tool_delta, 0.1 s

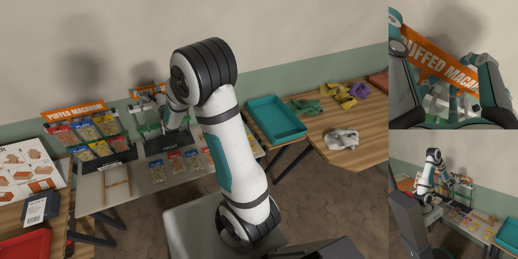R -178 556 673, -33 5 94, 90 30 30, 158, tips 0 -117 128, 34 -11 146, 68 94 130, -26 35 148, -41 -13 148. Base. Camera 1007, 0 79 61, 100 0 0

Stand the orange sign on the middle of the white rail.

R492502500500501500500t500500500i483506493m500500500r508497499l507497499 B500500500
